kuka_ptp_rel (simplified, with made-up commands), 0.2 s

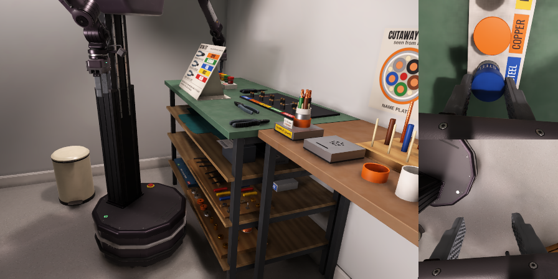R joints 34 97 -101 138 -30 -38 79, 140 -309 969, 0 0 -100, 49 -87 0, 58. L joints -2 90 -81 52 -9 38 42, 94 763 930, 0 0 -100, -68 -73 0, 39. Torso joints 931. Base. Camera 991 -1077 1187, -43 83 -35, 88 47 2

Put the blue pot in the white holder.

R: PTP_REL {A1 -0.01, A2 0.02, A3 -0.02, A4 -0.03, A5 0.05, A6 0.04, A7 -0.06}
L: PTP_REL {A1 0.13, A2 -1.46, A3 0.17, A4 -1.63, A5 -0.39, A6 0.13, A7 -0.49}
L: GRIP(0.0)
